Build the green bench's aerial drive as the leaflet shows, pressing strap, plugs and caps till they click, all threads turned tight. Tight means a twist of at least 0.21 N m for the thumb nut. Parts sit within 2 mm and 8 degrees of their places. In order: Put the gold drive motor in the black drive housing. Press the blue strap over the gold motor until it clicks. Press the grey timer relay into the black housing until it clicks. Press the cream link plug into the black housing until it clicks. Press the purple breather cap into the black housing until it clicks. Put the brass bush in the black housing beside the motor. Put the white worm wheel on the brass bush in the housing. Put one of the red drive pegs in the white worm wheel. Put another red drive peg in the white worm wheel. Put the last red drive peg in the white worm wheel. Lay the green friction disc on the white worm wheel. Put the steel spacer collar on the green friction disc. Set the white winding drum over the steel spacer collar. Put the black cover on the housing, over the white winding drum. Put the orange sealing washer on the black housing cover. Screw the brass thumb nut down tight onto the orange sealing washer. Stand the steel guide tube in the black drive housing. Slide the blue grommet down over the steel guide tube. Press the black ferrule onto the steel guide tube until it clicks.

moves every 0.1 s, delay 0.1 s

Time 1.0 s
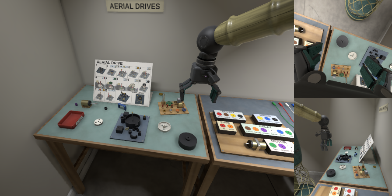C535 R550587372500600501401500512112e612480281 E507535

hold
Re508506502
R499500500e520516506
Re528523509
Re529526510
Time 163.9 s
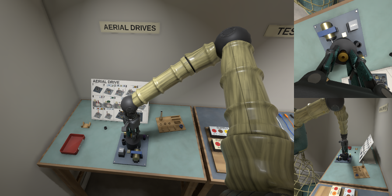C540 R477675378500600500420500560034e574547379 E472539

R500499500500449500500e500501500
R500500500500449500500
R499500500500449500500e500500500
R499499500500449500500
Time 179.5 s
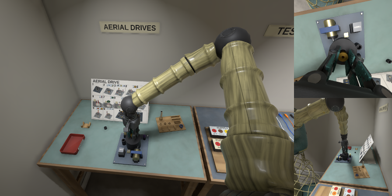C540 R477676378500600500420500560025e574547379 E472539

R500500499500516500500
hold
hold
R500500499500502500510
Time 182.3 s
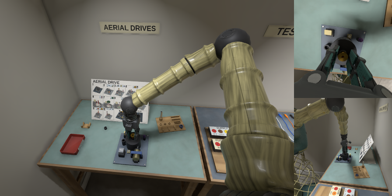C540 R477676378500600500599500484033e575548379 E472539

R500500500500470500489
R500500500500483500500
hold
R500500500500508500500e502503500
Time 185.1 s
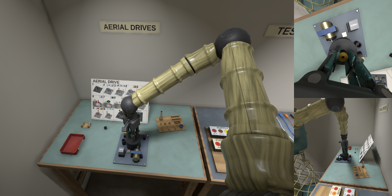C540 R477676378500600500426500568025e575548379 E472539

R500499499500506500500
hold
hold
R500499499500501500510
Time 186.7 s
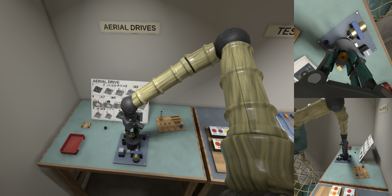C540 R477676378500600501422500437033e574548379 E472539

R500500500499449500500e501501500
R499499500499448500500
R500500500500448500500e501501500
R500500500500448500500
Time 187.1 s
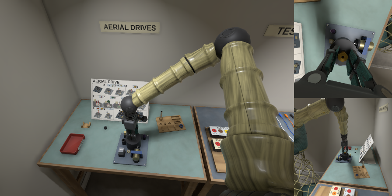C540 R477676378500600500488500401033e574548379 E472539

R500500499500449500500e501501500
R499499500500449501500
R500500500500449500500e502500500
R500500500500448500500
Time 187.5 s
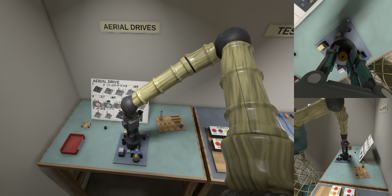C540 R477675378500600500560500420033e575548379 E473539

R500500499500448500500e501503501
R499499500500449500500
R500500500500451500500e501501500
R500500499499459500500
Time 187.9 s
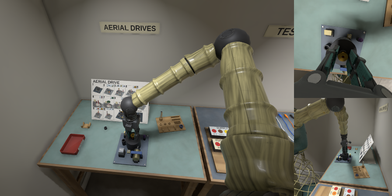C540 R477676378500600501599500484033e574548379 E472539

R500500499499470500489
R499499500500482500500
R499500500
R500500500500507500500e503502500
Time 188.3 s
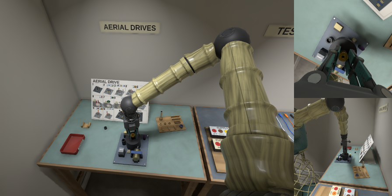C540 R477676378500600500597500522025e574548379 E472539

R500500500500521500500
R500500500500536500496e502501500
R500500500501547500500e502501500
R500500500501551500500
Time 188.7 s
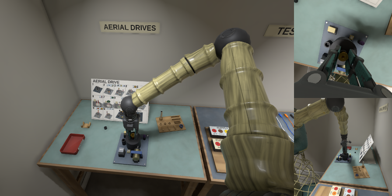C540 R477676378500600500599500484025e575548379 E472539

R500500500500551500500e500500500
R500500500500551500500e501501500
R500500500500552499500e500500500
R500500500500552499500e500500500
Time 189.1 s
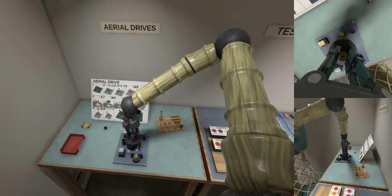C540 R477676378500600500560500420025e575548379 E473539

R500500500500552499500e500502501
R500500500500551499500
R500500499500551499500e499498500
R500500499500552499500e500500500
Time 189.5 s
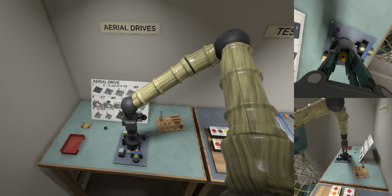C540 R477676378500600500488500401025e575549379 E472539

R500500499500552499500
R500500499500552499500e499499500
R500500499500551499500e501502500
R500500499500551499500
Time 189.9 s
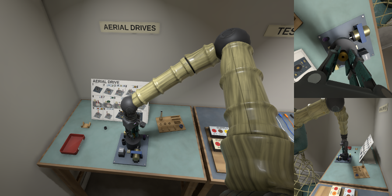C540 R477676378500600500422500437025e575548379 E472539

R500500499501552499500e499500501
R500499499501552499500
R500499499500552499500e500500500
R500499499500551500500
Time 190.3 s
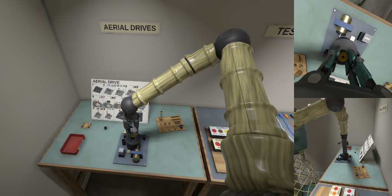C540 R477676378500600501400500509025e575548379 E472539

R500499499500550500500e500500500
R500499499500542500500
R500499499500531500500
R500499499500518500500e501502500
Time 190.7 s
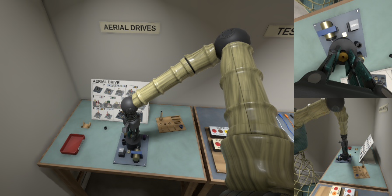C540 R477676378500600501426499567025e575548379 E472539

hold
hold
R500499500500502500492
R500499500500504500500
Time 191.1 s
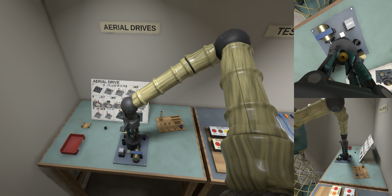C540 R477676378500600501434499575025e575549379 E472539

R500499499500507500500
R500499499500510500500
hold
R500500499500503499500
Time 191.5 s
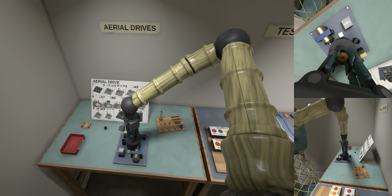C540 R477676378500600501442499581024e575548379 E472539

hold
hold
R500500499499503500490
R500500499499505500500
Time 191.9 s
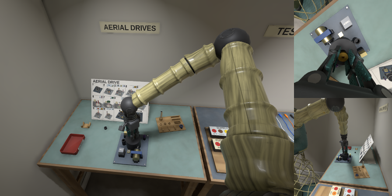C540 R477676378500600501442499582024e574548379 E473539

R500500499500508500500
R500500499500511500500
hold
R500499499500504500500
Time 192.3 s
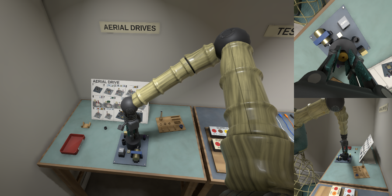C540 R477676378500600500451499587024e574548379 E472539

hold
hold
R500499499500502500510
R500499499500502500509
hold
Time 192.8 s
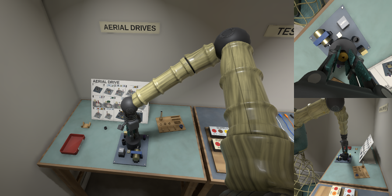C540 R477676378500600500452499588029e574548379 E472539

R500500500
R500499500e502503500
R500493500e503501499
R500486501e505494497
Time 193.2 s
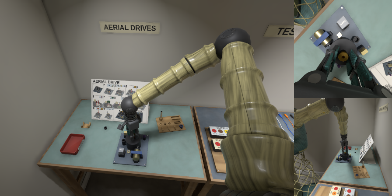C540 R477676378500600500453500588033e575548379 E473539

R503480504500499500500e509492495
R508480510500498500495
R519488521500495500500
R529498533500492500500e530503491
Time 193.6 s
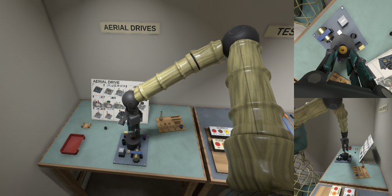C540 R480668382500600501451499587028e580545377 E472539

R536503541500490500500e532511491
R539504544500489499500e532513491
R539503545500489499500e530511491
R539503544500490500500e526511491
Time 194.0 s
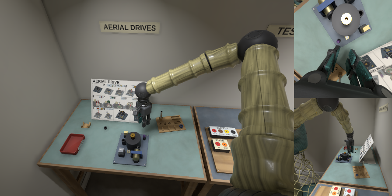C540 R495669399500600500438500579028e593548373 E472539

R539503544500490500500e524510491
R538504544501489500500e521511492
R534503540501490500500e516510494
R530503535501492499500
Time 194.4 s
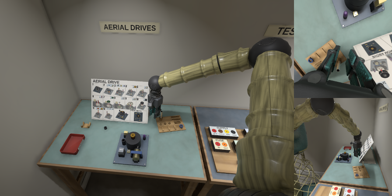C540 R512670418499600500427500568028e604553369 E473539

R524501528501494499500
R518500521501495500500
R512500514500496500500
R507501508
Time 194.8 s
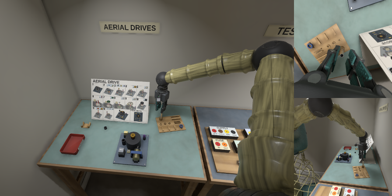C540 R522671429499600500421500561028e608555368 E473539

R502500504501499499500
hold
hold
R500499499500500500500
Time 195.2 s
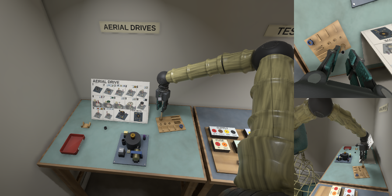C540 R524671431500600500420500560028e608555368 E472539

hold
R500501500
R499504499
R499508499e500505501
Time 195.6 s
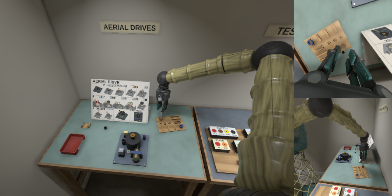C540 R524672431500600500420500560028e608556368 E472539

R500513499e498509503
R500518499
R500518500
R500516500
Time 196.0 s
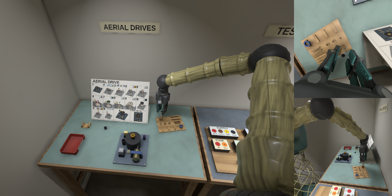C540 R524678431500600500420500560028e607558369 E472539

R499511499
R499506499
R500503499
R500501499
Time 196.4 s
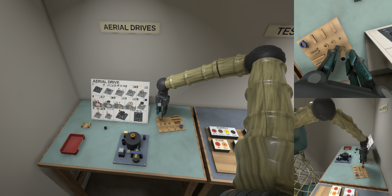C540 R524683431500600500420500560028e605560370 E472539

hold
R499499499500500500472
hold
hold
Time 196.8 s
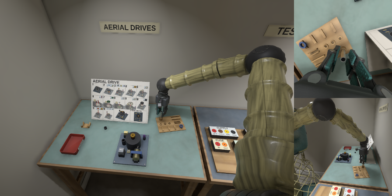C540 R524683431500600500420500560024e605560370 E472539

R500499500
hold
hold
hold
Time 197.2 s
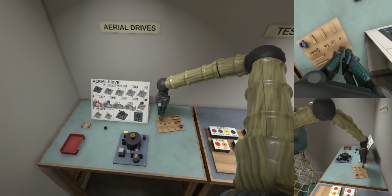C540 R524683431500600500420500560008e605560370 E472539

hold
R499493499
R499485499
R499472499e510492493
R497462497e511490492
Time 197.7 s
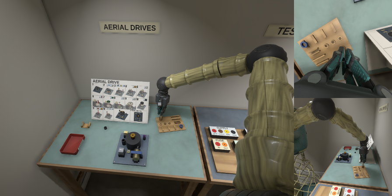C540 R524680431500600500420500560008e605559369 E472539

R488462490
R477469481
R465481473e489487503
R458490467e480490508
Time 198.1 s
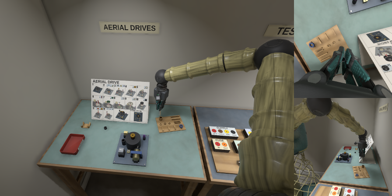C540 R519665427500600500420500560008e608553367 E472539

R455496463e476490510
R455496462e474490510
R455496462e472489510
R455496462e468491511
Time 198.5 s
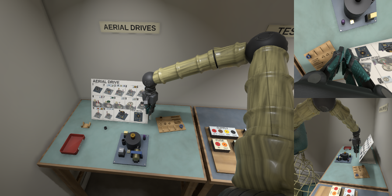C540 R500662412501600501420500560008e598548371 E473539

R455496463e466491511
R455496463e464491510
R455496464e462491509
R457497464e461492508
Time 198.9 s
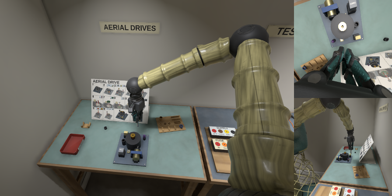C540 R481661396501600500420500560008e583544376 E473539

R462501468e463496508
R469507473e467500507
R479515483e475505506
R489519491e484509505
